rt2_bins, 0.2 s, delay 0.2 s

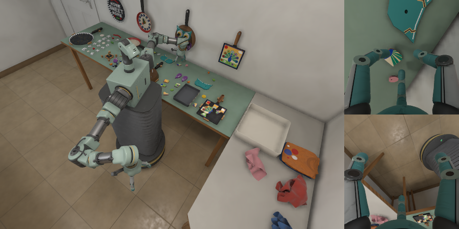R 311 -538 205, 0 0 -100, -31 95 0, 142, tips 0 -82 147, 71 41 147, -71 41 147. L 157 721 57, -19 20 -96, -66 70 27, 57, tips 0 37 146, 32 -18 147, -32 -18 147. Base. Camera 551 -760 1128, -16 58 -80, 94 33 5

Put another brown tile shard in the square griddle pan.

0 128 128 128 128 128 128 0 128 128 128 128 128 128 128 128 128 128 127 128 128 128 128 152 128 128 128 128 128 128 128 128 128 128 128 128
